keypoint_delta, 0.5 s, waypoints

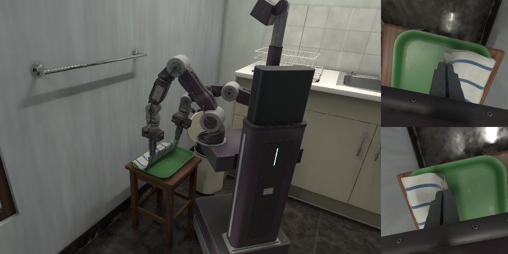R -41 723 1426, -19 98 11, 84 22 -49, 2. L -165 721 1217, -3 100 2, -86 -3 51, 2. Camera 1296, 2 41 91, 100 -5 0

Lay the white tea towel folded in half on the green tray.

R531557483547510472540500476 L535562480539501476531495481
